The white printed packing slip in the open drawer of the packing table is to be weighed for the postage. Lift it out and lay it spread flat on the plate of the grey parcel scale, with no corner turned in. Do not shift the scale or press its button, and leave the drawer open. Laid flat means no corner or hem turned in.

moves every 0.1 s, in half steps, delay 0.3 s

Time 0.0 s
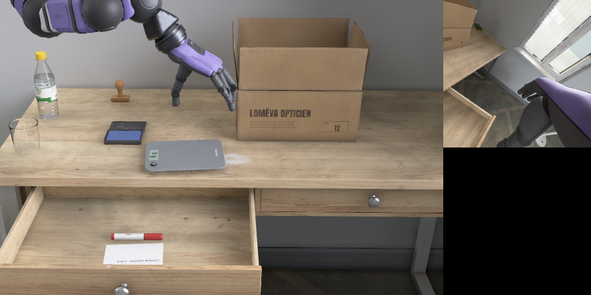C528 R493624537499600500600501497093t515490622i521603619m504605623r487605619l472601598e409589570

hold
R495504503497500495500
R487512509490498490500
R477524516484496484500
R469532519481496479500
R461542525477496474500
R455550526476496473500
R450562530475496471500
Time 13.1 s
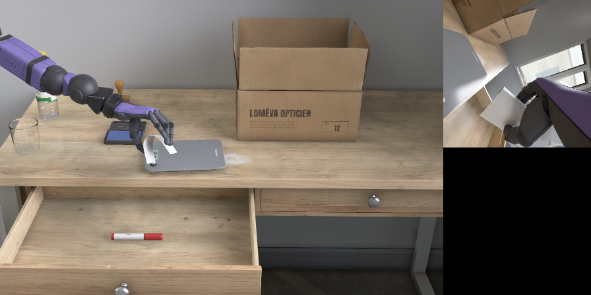C528 R464678593542580457591461516049t515515622i521576623m504580623r488574620l473578607e345622639

R538512562528496520500
R531516552527498525500
R526518541525498529500
R524520535523498530500
R523520530522498531500
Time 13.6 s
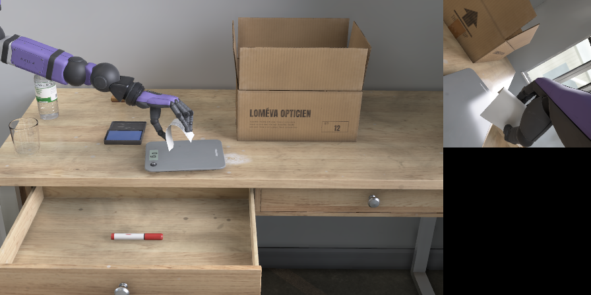C528 R475680615535591477594467511049t515515622i521576623m504580623r488574620l473578607e351623633

R520522530522500531500
R517524525519500531500
R515528521515500526500
R514532520510500518500
R510536518506500508500
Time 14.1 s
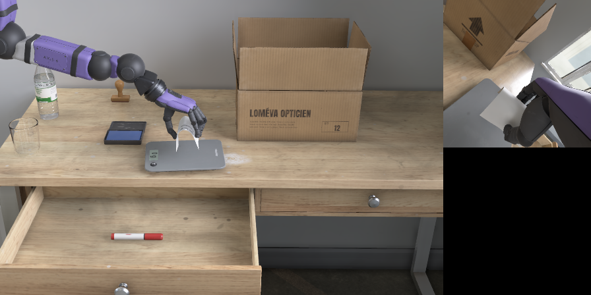C528 R479687624508600495599492508049t515515622i521576623m504580623r488574620l473578607e367623631

R506532513
R503524505
R501512502
hold
hold
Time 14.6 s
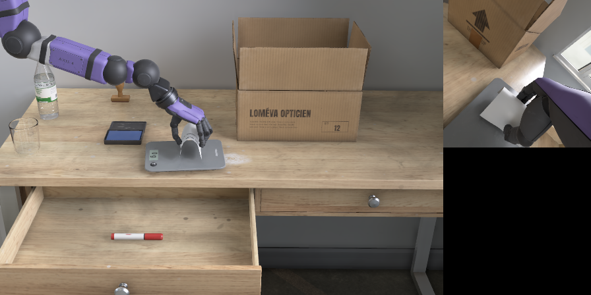C528 R481695628500600500600500508049t515515622i521576623m504580623r488574620l473578607e374622630

R500502500t500496500i500508500m500504500r500510500l500507498
R502506499t500488500i500516499m500513500r500517500l499514496
R501508497t500480500i500522497m500520500r500524500l499517494
R501506497t500480500i500519496m500520500r500519500l499516493
R501506497
R502508499
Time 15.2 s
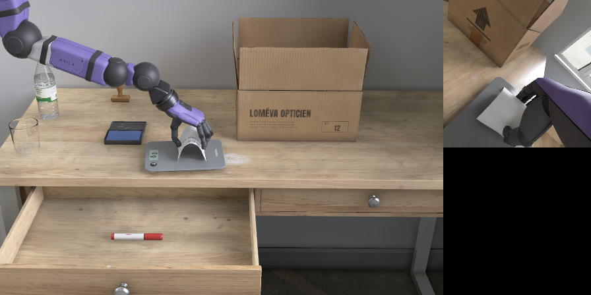C528 R481696628500600500600500508067t515506622i521588623m504589623r488588620l472589604e375622630

R500508500r500503499
R498506501r500503499
R500506500
R500506500
R500504500
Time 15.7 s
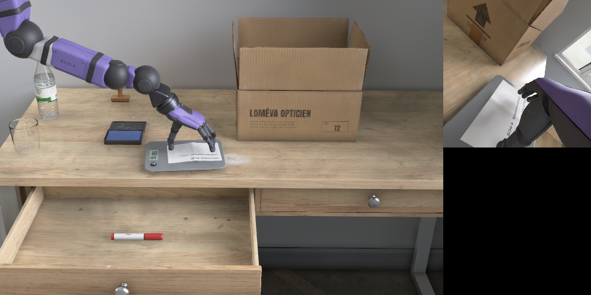C528 R481698627500600500600500508093t515490622i521603619m504605623r488603620l471601599e375622629

R498504501
R500504500
R500504500
R500504500
R500504500
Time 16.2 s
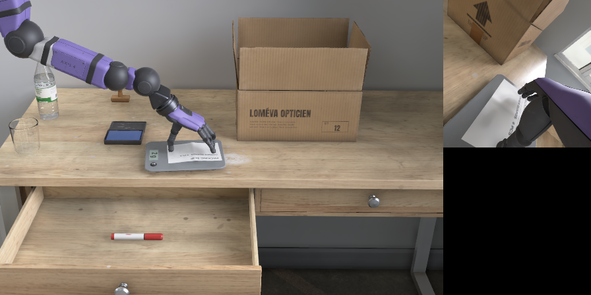C528 R481699627500600500600500508093t515490622i521603619m504605623r488606619l471601598e376622629

hold
R500498500
R498484501
R496466501498500497500
R494454502493500490500
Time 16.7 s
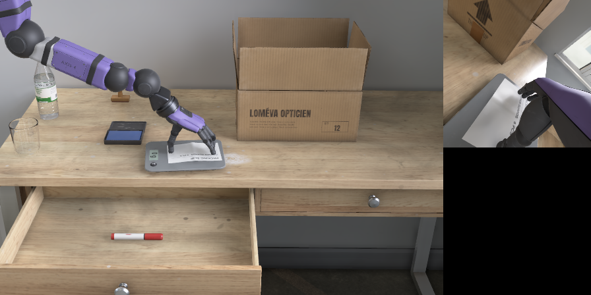C528 R481700627500600500600500508093t515490622i521603619m504605623r488606619l471601598e376622629

R489452502490500482500
R485454503487500475500
R481456504485500471500
R478458503484500470500
R478460503484500470500
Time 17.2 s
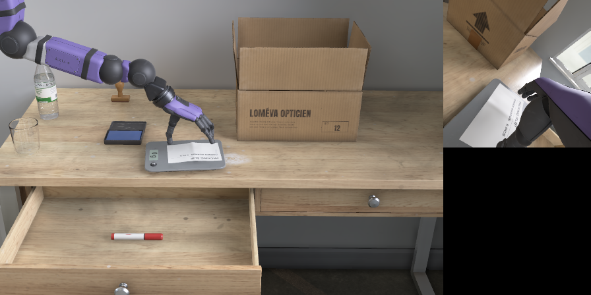C528 R480691628507600496599493508093t515490622i521603619m504605623r488606619l471601598e369623631

R475462503484500470500
R472462502484500470500
R470462502485500471500
R467462501487500475500
R465464502488500479500
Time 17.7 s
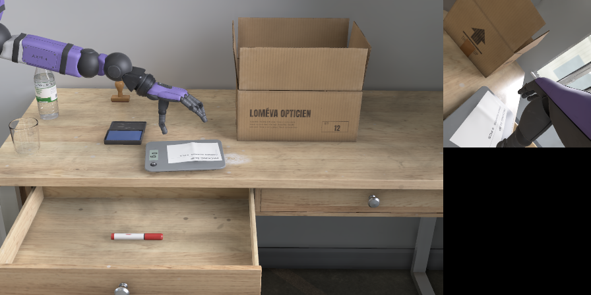C528 R476680628533593483594468511093t515490622i521603619m504605623r488606619l471601598e352623632

R468468503490500482500
R480482502
R493494500
hold
hold
